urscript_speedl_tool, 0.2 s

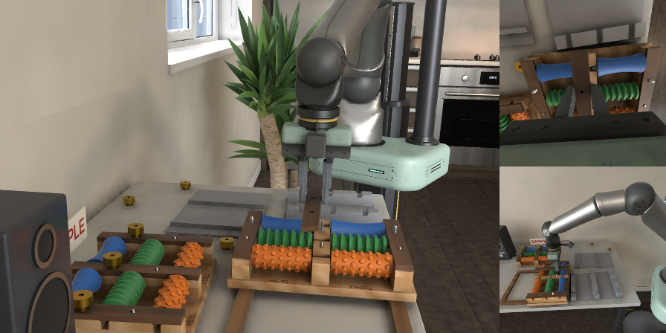R 113 288 898, 0 100 1, 99 0 -15, 26. Base. Camera 409, 0 26 97, 100 -2 0

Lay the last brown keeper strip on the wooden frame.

speedl(in_tool([-0.034, 0.065, 0.070, -0.01, -0.03, -0.06]), a=5)
rq_move(218)
set_base([0.000, 0.000, 0.00])
